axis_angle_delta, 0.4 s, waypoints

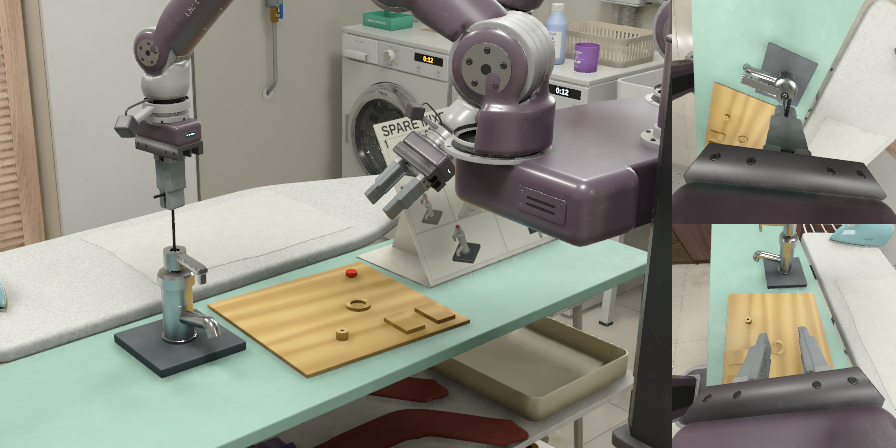R 443 66 1045, 16 76 -63, 97 0 25, 40. L 506 411 1103, 0 0 -100, 97 23 0, 3. Base. Camera -834 1079 1621, 76 -55 -35, -58 -81 0

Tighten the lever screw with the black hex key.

right position: 0.0 0.0 0.0
left position: 0.1 0.1 0.0; rotation: 0.00 0.00 1.00 49.2; gripper: 0.0
base: 0.0 0.0 0.0
